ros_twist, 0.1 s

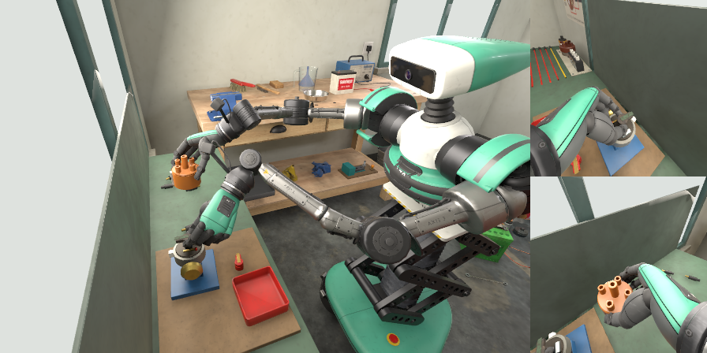R 746 -130 206, 50 47 -73, 68 -74 -1, 65, tips 15 6 125, 21 85 125, 4 86 125, -12 81 122, -27 81 110. L 758 59 140, 65 -17 -74, -26 -97 0, 7, tips 15 -30 124, 15 -61 125, 7 -44 64, -10 -41 57, -21 -40 52. Base. Camera 714 531 587, -23 -81 -54, -96 27 0

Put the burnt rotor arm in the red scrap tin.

right_twist: {linear: {x: 0.000, y: 0.000, z: 0.000}, angular: {x: 0.00, y: 0.00, z: 0.00}}
right_gripper: {position: 0.050}
right_thumb: {thumb_x: 0.000, thumb_y: 0.000, thumb_z: 0.000}
right_index: {index_x: 0.000, index_y: 0.000, index_z: 0.000}
right_middle: {middle_x: 0.000, middle_y: 0.000, middle_z: 0.000}
right_ring: {ring_x: 0.000, ring_y: 0.000, ring_z: 0.000}
right_little: {little_x: 0.000, little_y: 0.000, little_z: 0.000}
left_twist: {linear: {x: 0.005, y: 0.004, z: 0.052}, angular: {x: 0.00, y: 0.00, z: 0.00}}
left_gripper: {position: 0.000}
left_thumb: {thumb_x: 0.000, thumb_y: 0.000, thumb_z: 0.000}
left_index: {index_x: 0.000, index_y: 0.000, index_z: 0.000}
left_middle: {middle_x: 0.000, middle_y: -0.010, middle_z: -0.007}
left_ring: {ring_x: 0.000, ring_y: 0.000, ring_z: 0.000}
left_little: {little_x: 0.000, little_y: 0.000, little_z: 0.000}
cmd_vel: {linear: {x: 0.000, y: 0.000}, angular: {z: 0.00}}
